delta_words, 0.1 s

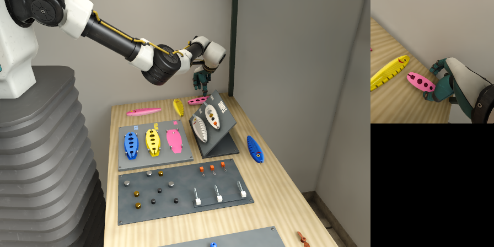R 48 590 1210, 0 100 0, -35 0 94, 60, tips 15 9 124, 24 84 125, 6 85 125, -10 40 66, -22 39 60. Base. Camera 646, -2 53 85, 100 4 0

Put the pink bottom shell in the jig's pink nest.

R down 23 tipaway 0 open 1t500500500i500501500m500500500r500500500l500500500 B500500500
